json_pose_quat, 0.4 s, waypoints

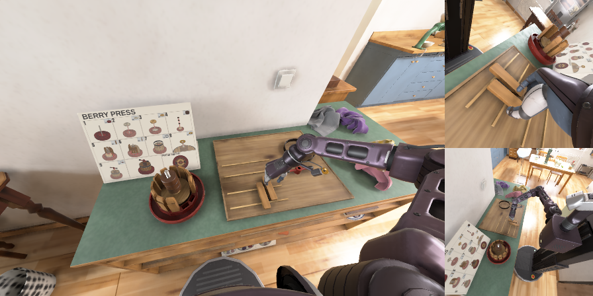R 385 -270 860, 0 -7 -100, -2 100 -7, 23, tips 13 14 104, 13 64 105, 5 37 62, -8 33 55, -18 33 50. Base. Camera 129 -18 1383, 67 -13 -74, -19 -98 0
{"arm": {"position": [0.385, -0.270, 0.860], "rotation": [0.002, 0.008, -0.999, 0.037], "gripper": 0.023, "thumb": [0.013, 0.014, 0.104], "index": [0.013, 0.064, 0.105], "middle": [0.005, 0.037, 0.062], "ring": [-0.008, 0.033, 0.055], "little": [-0.018, 0.033, 0.050]}, "base": [0.000, 0.000, 0.000]}

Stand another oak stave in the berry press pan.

{"arm": {"position": [0.420, -0.261, 0.866], "rotation": [0.003, 0.007, -1.000, 0.003], "thumb": [0.012, 0.014, 0.104], "ring": [-0.008, 0.034, 0.055]}}
